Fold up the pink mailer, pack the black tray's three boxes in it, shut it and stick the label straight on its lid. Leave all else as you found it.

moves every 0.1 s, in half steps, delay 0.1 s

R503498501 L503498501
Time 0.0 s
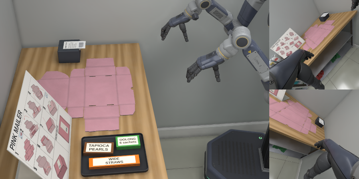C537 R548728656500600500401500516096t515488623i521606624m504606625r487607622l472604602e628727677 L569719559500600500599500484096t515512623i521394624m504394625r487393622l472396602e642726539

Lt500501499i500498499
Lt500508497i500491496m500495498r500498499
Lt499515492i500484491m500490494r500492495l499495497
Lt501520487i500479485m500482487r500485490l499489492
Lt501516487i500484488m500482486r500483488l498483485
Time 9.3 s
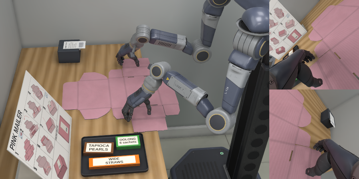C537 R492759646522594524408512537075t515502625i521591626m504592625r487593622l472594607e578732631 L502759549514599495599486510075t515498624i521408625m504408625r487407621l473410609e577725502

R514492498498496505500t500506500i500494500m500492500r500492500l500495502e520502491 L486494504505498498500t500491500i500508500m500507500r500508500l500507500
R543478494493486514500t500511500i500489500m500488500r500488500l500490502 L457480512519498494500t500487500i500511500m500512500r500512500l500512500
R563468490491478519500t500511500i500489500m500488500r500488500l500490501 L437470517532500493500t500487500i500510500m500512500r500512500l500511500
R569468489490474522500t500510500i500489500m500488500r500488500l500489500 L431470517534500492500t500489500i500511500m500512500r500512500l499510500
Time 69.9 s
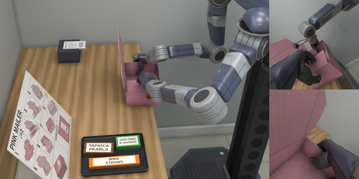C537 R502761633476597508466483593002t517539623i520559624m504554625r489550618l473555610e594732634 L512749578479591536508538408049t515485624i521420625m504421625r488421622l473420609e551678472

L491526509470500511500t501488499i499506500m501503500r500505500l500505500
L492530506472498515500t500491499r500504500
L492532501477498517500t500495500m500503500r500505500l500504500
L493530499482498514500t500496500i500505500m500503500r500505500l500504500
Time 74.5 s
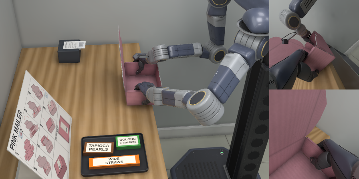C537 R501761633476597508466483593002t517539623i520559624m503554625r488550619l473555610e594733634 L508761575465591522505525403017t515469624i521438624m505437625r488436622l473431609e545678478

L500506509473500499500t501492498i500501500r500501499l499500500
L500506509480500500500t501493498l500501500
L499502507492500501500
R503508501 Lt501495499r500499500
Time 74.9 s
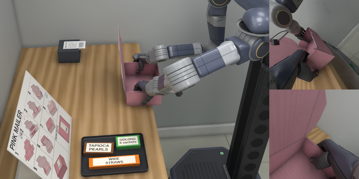C537 R501761633476597508466483593002t517539623i520559624m503554625r488550619l473555610e594733634 L508762576465593509505511401016t515469624i521438625m503437625r488437621l473432609e533663490

hold
Lt501487496i500505498m501503499l500501500
Lt503476491i500511496m501506498r500502500l500502500
Lt504468486i499514495m501507497
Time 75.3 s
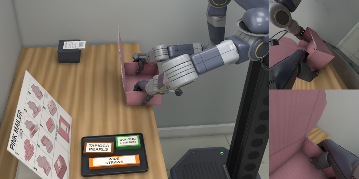C537 R501761633476597509466483593002t517539623i520559624m503554625r488550619l473555610e594733634 L507762576465593509505511401013t515467623i521439624m504439624r488437621l473434609e533663490

Li499514495m500507497r500503499l500502499
L503500507506502499500i499513495m500507498r500503499l500502499
Rm502486492 L505498507520502500500i500511496
L503494503529500500500
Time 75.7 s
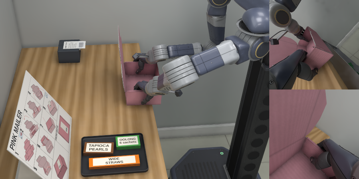C537 R501761634476597509466483593002t517540622i520560624m504554625r488551619l473555610e595733634 L508762576465593512504514401004t515462622i520443623m504442623r488440620l473436609e538670484

L503492501531500501500
Ri499483493m496487493 L500490500529500502500m500506497r500502500
L498490501525500502500r500503499e598600479
L501488502521502502500t504473487e576574493
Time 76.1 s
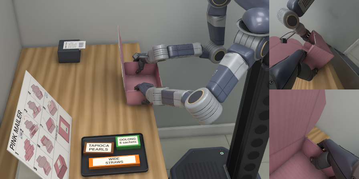C537 R501762634476597509466483593003t517540622i521560624m506555625r488551619l473555610e594733634 L507761575465588531505535406006t515464623i521445623m504443624r488439621l473434609e558692474

Rm499486492 L503490503514502502500i499508497m500504498l500502500
Li499507497m500503498
L503492503
hold
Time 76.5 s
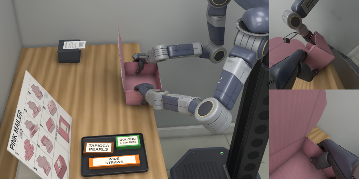C537 R501761633476597509466483593003t517540622i521560624m504554625r488550619l473555610e594733634 L507761575465587533505537407006t514465623i520445622m504443623r488440621l473433609e560694473

hold
hold
Lt505470486i500506498l499503500
L506492504
L506490504
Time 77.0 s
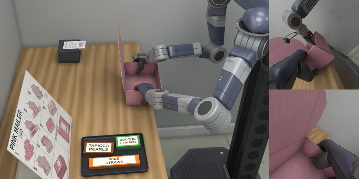C537 R501761633476597509466483593003t517540622i521560624m504554625r488550619l473555610e594733634 L507761575464587533505537407007t514465623i520445622m504443623r488440621l472433609e560694473

L506490504
L506492504
hold
hold
Lt505473489i500505499m501502499
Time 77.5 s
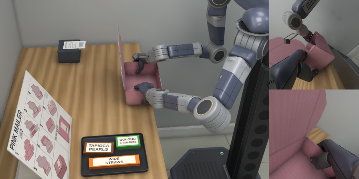C537 R501761633476597509466483593002t517540622i521560624m504554625r488550619l473555610e595732634 L508760575464588533505537407007t514466623i521445622m504443623r488440621l472433609e560693473

Lt502488497i500502500m500501500r500501500l500501500
Lt500501500i500499500m500499500r500499500l500499500
Lt500501500i500498500m499498500r500498500l500498500
Lt500499499m500498500l500498500
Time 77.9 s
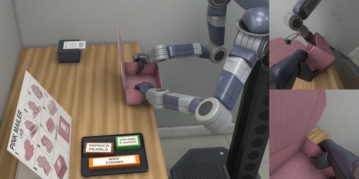C537 R501761633476597508466483593003t517540622i521560624m504554625r488551619l473555610e595732634 L508759576464586536504540408013t514471624i521443623m504442623r488439621l473431609e562695473

Li500499500
Ll500501500
L501502502491500500500l500502500
L502504505479500498500t500496499
